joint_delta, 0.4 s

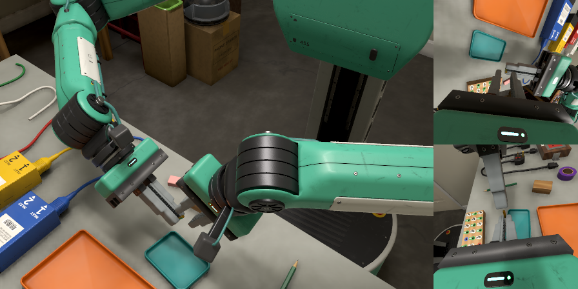R joints 69 44 -75 94 -62 52 -55, 629 -86 885, 4 82 -57, 100 -4 0, 4. L joints 88 23 -90 86 -72 60 -125, 630 -52 916, -3 -57 -82, -4 -82 57, 20. Torso joints 546. Camera 947 183 1457, -61 -36 -71, -52 86 1

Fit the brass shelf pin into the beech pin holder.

R501498499501498499503496 L501503500504500500502500
